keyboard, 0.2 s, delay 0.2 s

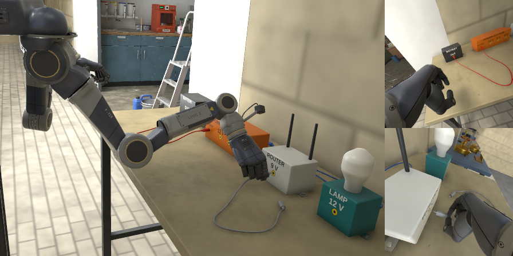R 228 469 964, 30 95 10, 35 -1 -94, 0, tips 17 35 107, 19 53 108, 7 44 66, -10 42 59, -22 40 54. L -357 346 1469, 34 92 -20, -84 21 -50, 5, tips 18 -32 106, 18 -62 108, 6 -43 74, -10 -40 66, -21 -39 59. Base. Camera 499, 2 32 95, 100 -7 0

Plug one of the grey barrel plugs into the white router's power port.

R> d3 w1
